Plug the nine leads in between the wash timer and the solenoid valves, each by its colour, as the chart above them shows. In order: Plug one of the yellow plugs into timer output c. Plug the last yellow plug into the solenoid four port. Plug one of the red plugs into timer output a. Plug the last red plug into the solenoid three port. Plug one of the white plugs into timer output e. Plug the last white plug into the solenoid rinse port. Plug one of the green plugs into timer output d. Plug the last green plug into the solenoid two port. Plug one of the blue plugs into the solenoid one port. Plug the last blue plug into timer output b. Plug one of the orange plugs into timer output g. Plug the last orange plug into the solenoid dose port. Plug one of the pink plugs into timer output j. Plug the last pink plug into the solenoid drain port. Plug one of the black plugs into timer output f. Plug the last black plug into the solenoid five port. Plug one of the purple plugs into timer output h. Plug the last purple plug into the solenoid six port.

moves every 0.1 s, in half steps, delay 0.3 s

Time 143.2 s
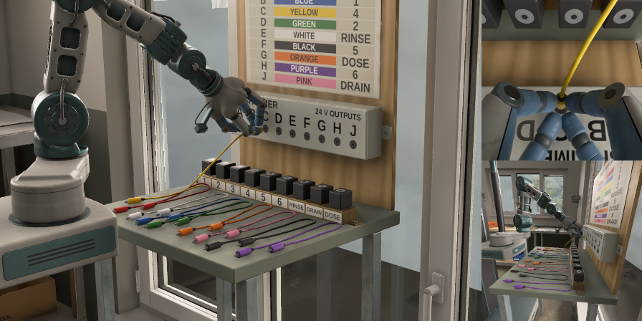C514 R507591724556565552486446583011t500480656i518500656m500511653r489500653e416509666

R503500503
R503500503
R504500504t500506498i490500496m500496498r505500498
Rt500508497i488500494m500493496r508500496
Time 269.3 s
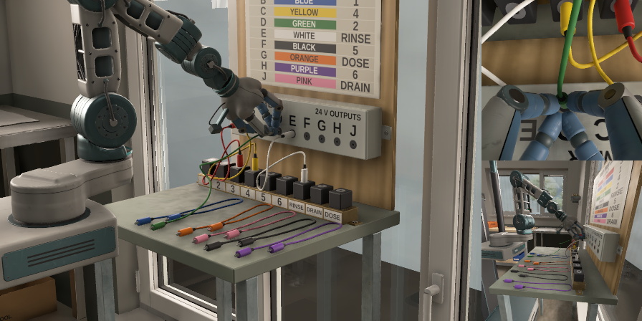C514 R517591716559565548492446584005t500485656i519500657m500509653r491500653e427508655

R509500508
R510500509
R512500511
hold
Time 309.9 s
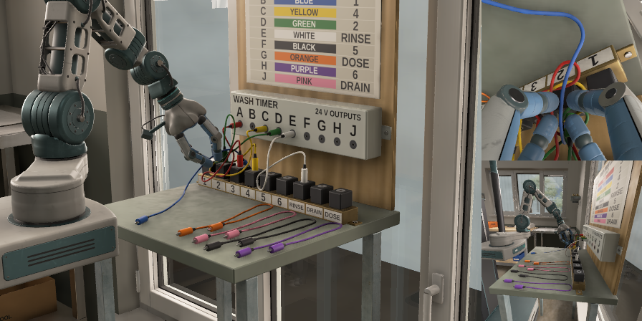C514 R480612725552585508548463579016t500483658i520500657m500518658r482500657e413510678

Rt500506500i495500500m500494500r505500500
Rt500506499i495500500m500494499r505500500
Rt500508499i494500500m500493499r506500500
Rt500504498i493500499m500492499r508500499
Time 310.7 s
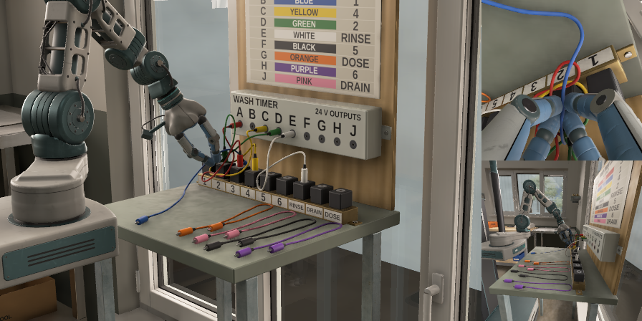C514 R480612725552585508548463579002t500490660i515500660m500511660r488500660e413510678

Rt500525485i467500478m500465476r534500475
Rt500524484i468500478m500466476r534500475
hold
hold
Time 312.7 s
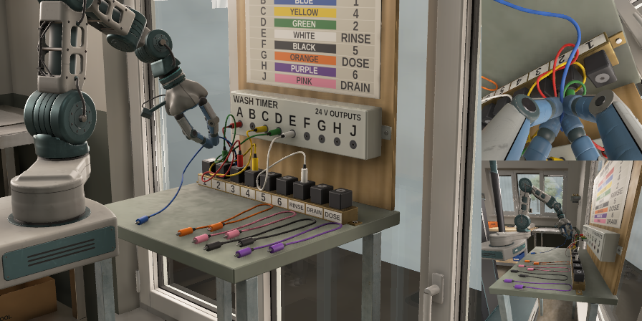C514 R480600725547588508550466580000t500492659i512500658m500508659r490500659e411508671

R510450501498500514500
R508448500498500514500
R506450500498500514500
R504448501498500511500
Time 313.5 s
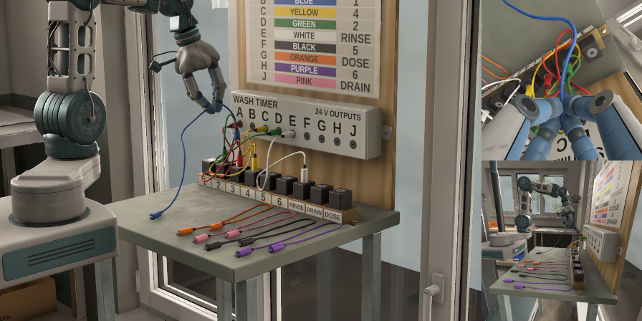C514 R482578725530595505555478581000t500492659i512500658m500508659r490500659e415508669

hold
R500496500
hold
hold
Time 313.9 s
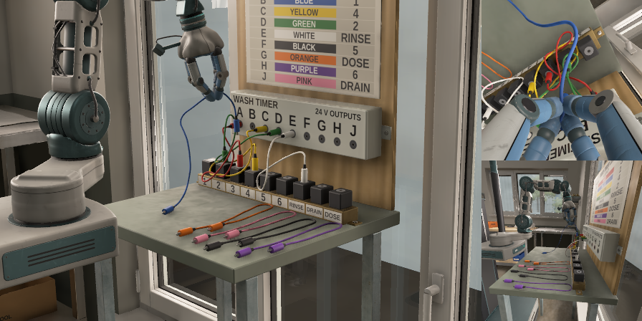C514 R483572725524597504556483581000t500492659i512500658m500508659r490500659e419508671

hold
hold
hold
hold
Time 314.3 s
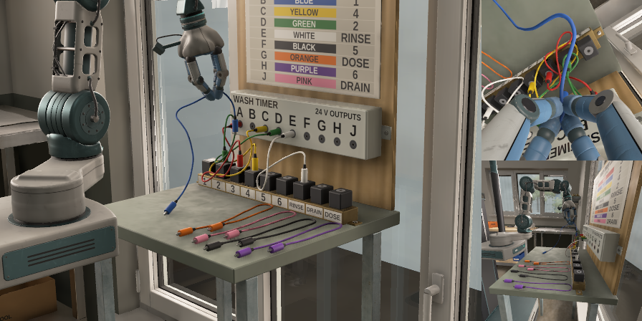C514 R483572725524597504556483581000t500492659i512500658m500508659r490500659e419508671

hold
hold
R497496495500504500500
R495492488500508500500
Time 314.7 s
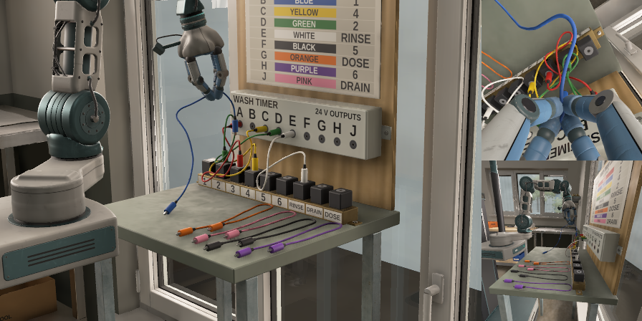C514 R483572725524597504556483581000t500492659i512500658m500508659r490500659e419508671

R489486477500514500500
R484484467500522500500
R479486457499536501500
R478492450499546501500
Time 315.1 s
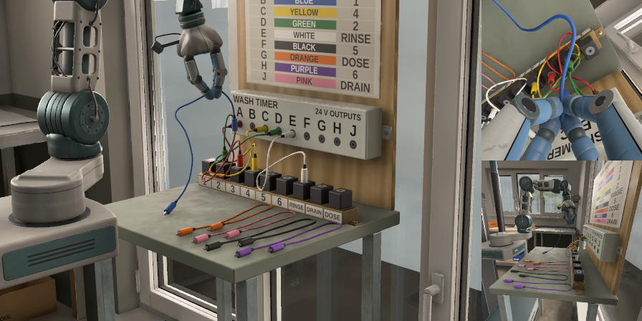C514 R481570722524597503561483577000t500492659i512500658m500508659r490500659e417508670

R479500446499556501500
R479506443499564501500e483500507
R478512440499570501500e485500508
R480516442500570500500e487502502
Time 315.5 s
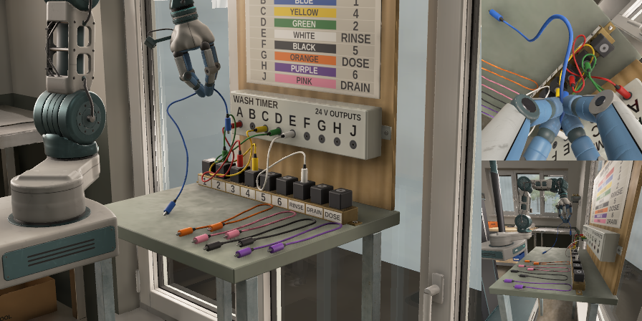C514 R478568714523597497579483559000t500492659i512500658m500508659r490500659e414508669

R483520441501570501500e491500495
R486522444503570503500
R487526445503570503500
R489528447502568504500
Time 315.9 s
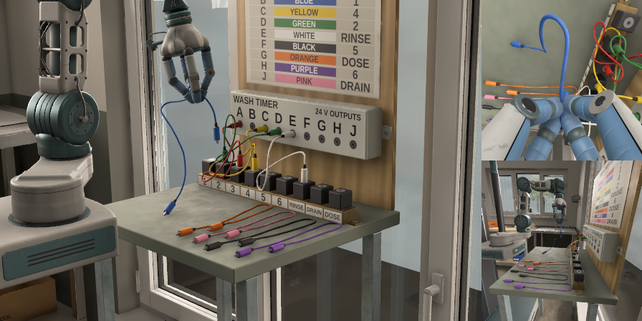C514 R473570701519597488597483515000t500492659i512500658m500508659r490500660e411508668

R489526447502568504500
R489526447500568503500
R487528448499568501500
R489530450500570500500
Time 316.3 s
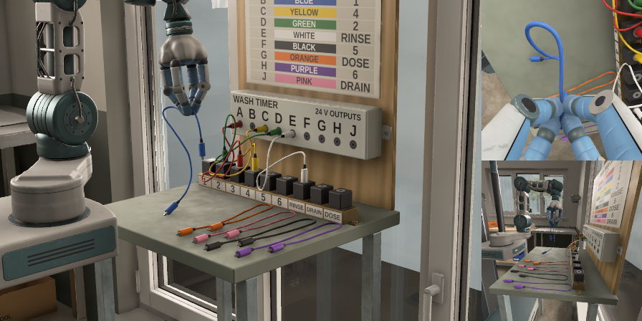C514 R470576690509598483593486466000t500492659i512500658m500508659r490500660e409508666

R490536451500570500500
R492542452501568499500
R492548455501568499500
R491550457504568498500
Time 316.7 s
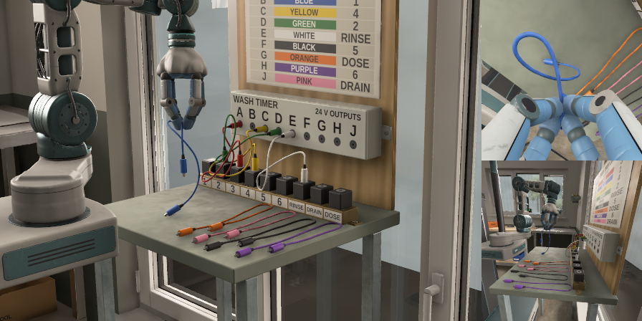C514 R467583678497598481560487421000t500492659i512500658m500508659r490500660e407508663

R492552461504562498500
R497550468501550499500
R499546480500534500500
R502542491500522500500
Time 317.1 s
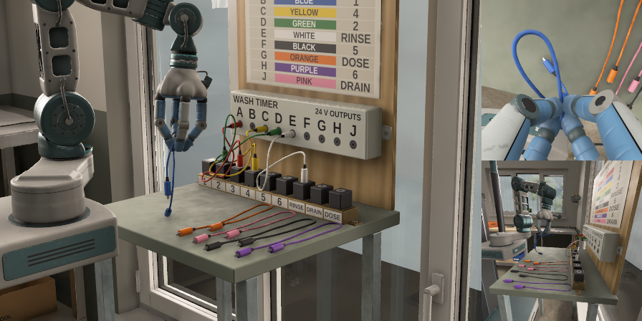C514 R465592670490598485521488403000t500492659i512500658m500508659r490500660e406508662

R508538500500512500500
R515536508
R518536516
R521534522
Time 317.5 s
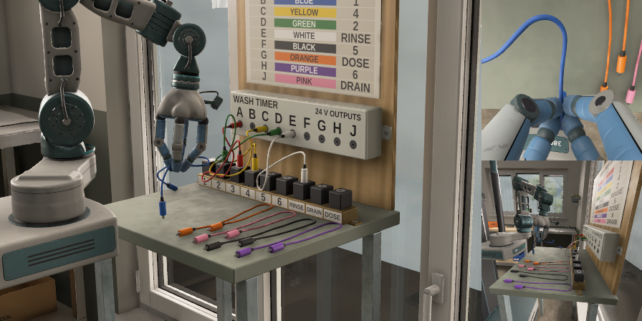C514 R466603666487598488498488401000t500492659i512500658m500508659r490500660e410508663

R525534523
R527534524501500499500
R527536524
R525536523
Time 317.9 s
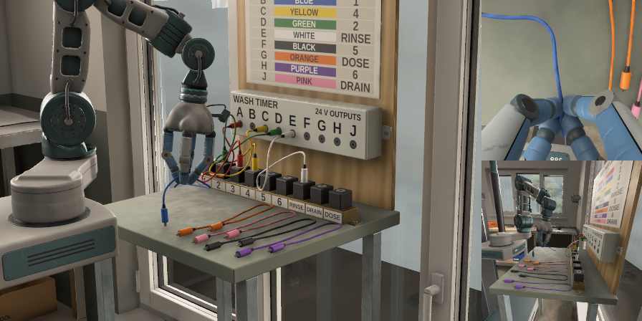C514 R469610670487598488498488401000t500492659i512500658m500508659r490500660e417508665

R524536521
R522534520
R519532517
R516530515
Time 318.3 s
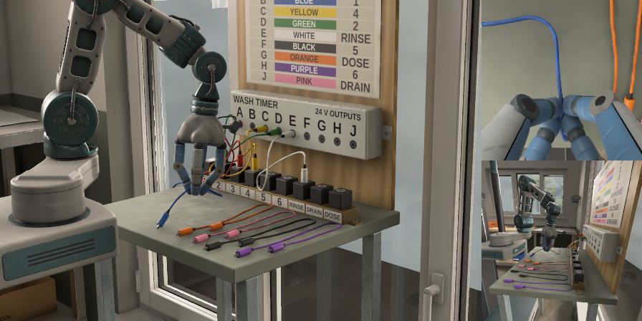C514 R475617675487598488498488401000t500492659i512500658m500508659r490500660e426510667

R513522512
R508514510
hold
hold
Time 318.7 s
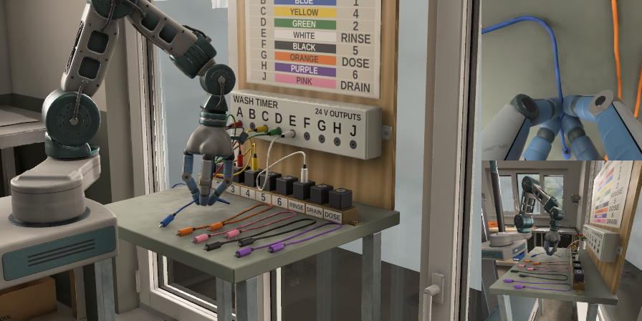C514 R479624678487598488498488401000t500492659i512500658m500508659r490500660e434512670

hold
hold
hold
hold
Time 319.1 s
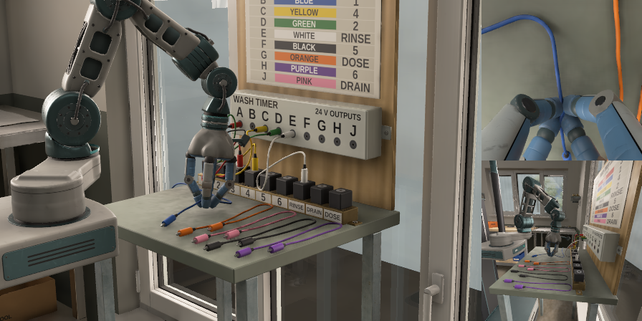C514 R479625679487599489498488401000t500492659i512500658m500508659r490500660e436513671

hold
hold
hold
hold
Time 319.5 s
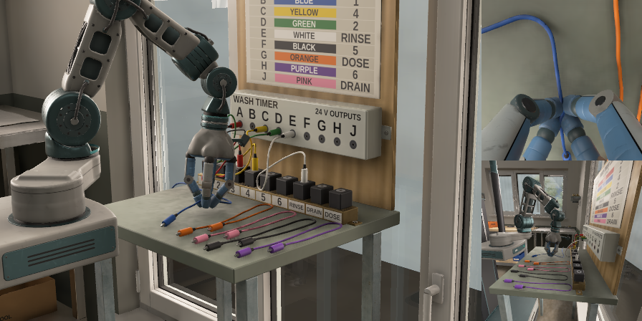C514 R479625679487599489498488401000t500492659i512500658m500508659r490500660e436513671

hold
hold
hold
hold
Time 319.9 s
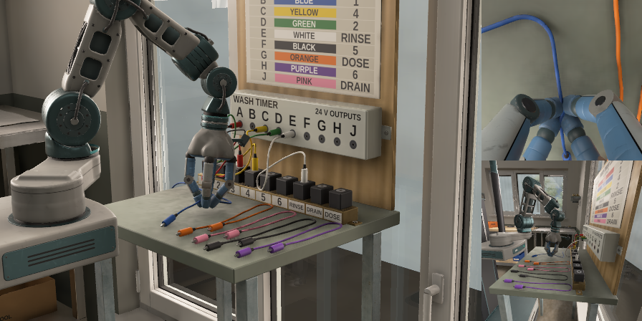C514 R479625679487599489498488401000t500492659i512500658m500508659r490500660e436513671

hold
hold
hold
hold
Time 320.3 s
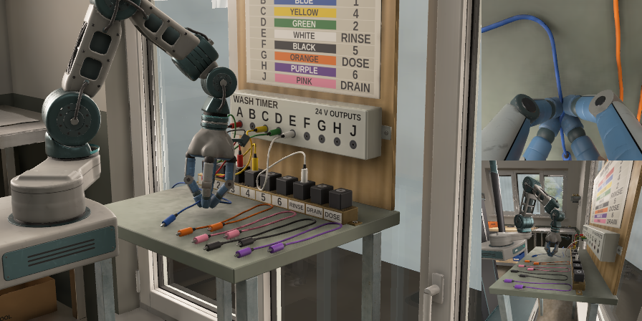C514 R479625679487599489498488401000t500492659i512500658m500508659r490500660e436513671

hold
hold
hold
hold
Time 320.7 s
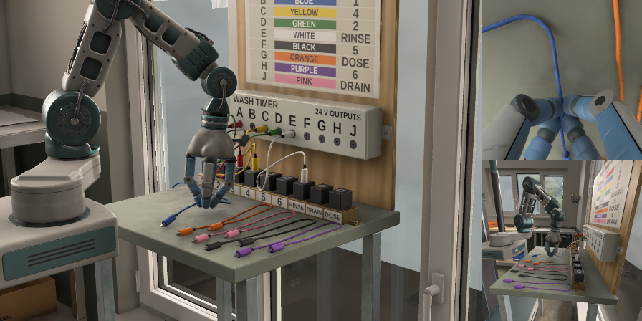C514 R479625679487599489498488401000t500492659i512500658m500508659r490500660e436513671

R498496496
R497488492
R492480485
R488472481
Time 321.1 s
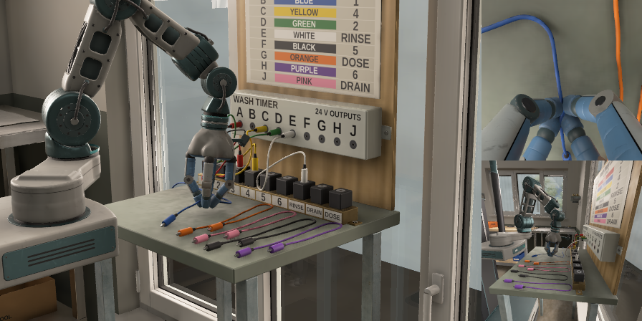C514 R479625679487599489498488401000t500492659i512500658m500508659r490500660e436513671

R486466479
R486466477
R486466474
R487466472500498500500
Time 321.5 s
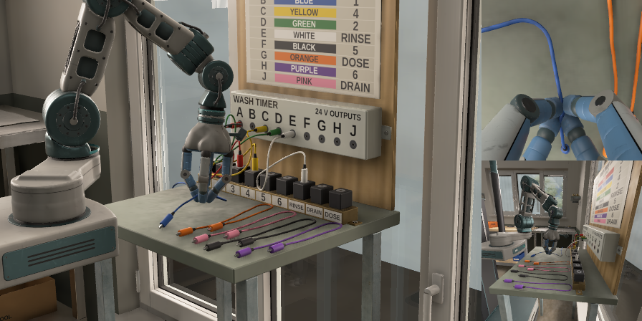C514 R477620676487599489498488401000t500492659i512500658m500508659r490500660e432511669

R486466471
R489466471499496501500
R489466471499496501500
R491468471499496501500
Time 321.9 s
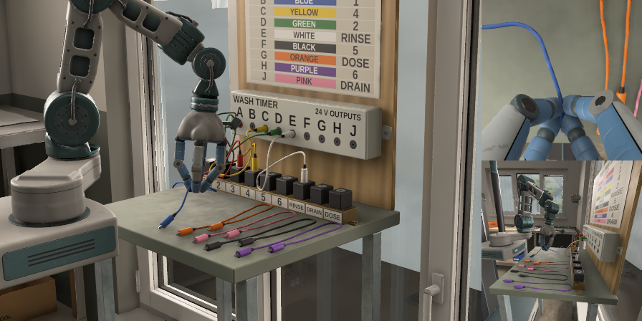C514 R474612670488599489499489401000t500492659i512500658m500508659r490500660e423509665

R493468469500494500500
R496468469500494500500
R497466468499494501500
R500468467499494501500
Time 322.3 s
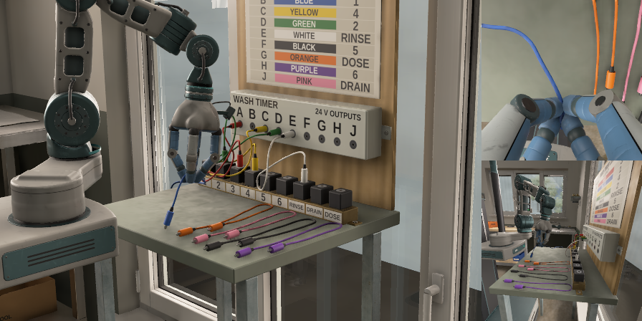C514 R472606664488599488502489401000t500492659i512500658m500508659r490500660e418508664

R501470466499492501500
R501472463500490500500
R504476463500490500500
R504482466497492500500
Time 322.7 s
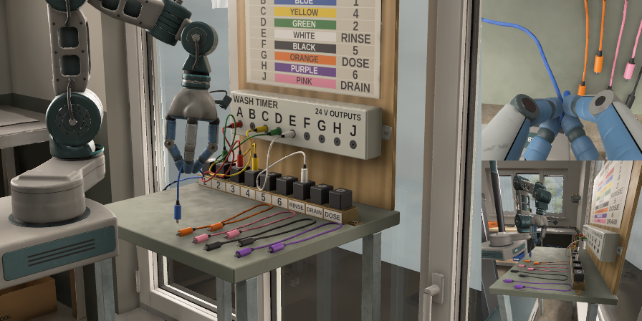C514 R472599657488599488506489401000t500492659i512500658m500508659r490500659e413508662

R504488471497494500500
R503492481500494500500
hold
R500498497
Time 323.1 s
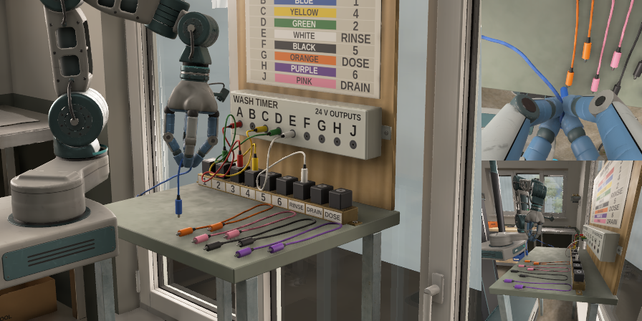C514 R472595650489599487513488402000t500492659i512500658m500508659r490500659e412508662

hold
hold
hold
hold
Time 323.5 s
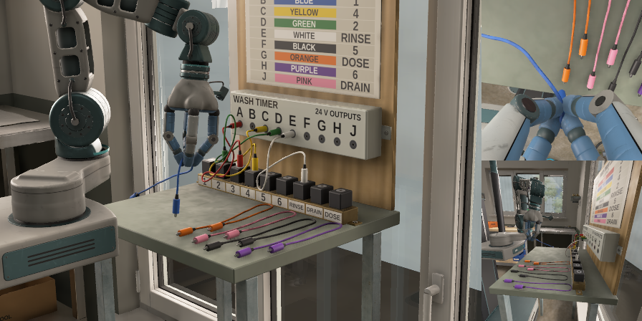C514 R472594648490599487515489402000t500492659i512500658m500508659r490500659e412508661

hold
hold
hold
hold
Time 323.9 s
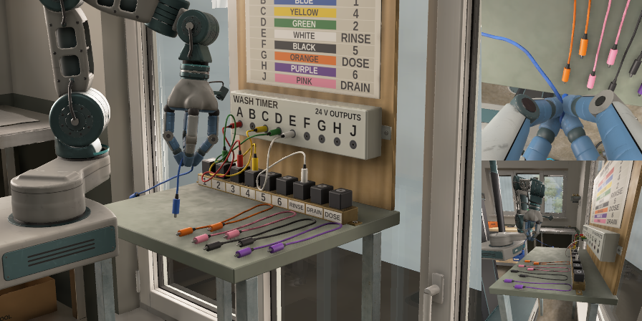C514 R472594648490599487515488402000t500492659i512500658m500508659r490500659e412508661

hold
hold
hold
hold
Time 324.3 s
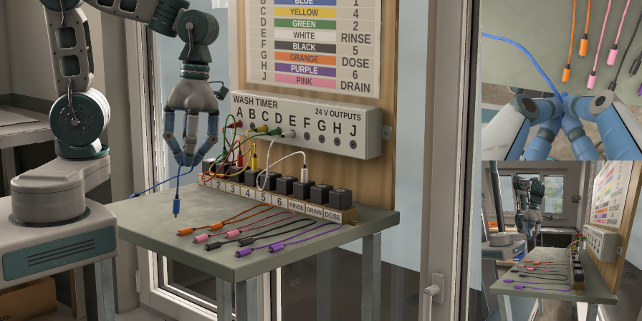C514 R472594648490599487515488402000t500492659i512500658m500508659r490500659e412508661

hold
hold
hold
hold
